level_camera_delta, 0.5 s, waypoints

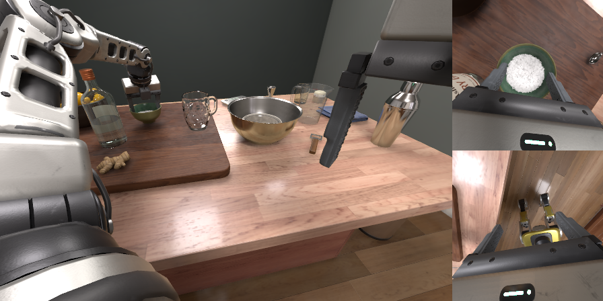R 144 99 102, 0 100 0, 72 0 -70, 110. L -309 252 675, -23 90 37, 85 0 52, 81. Camera 359, 0 56 83, 100 0 0

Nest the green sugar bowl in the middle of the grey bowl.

R500500499500500500500 L540390480500524500502
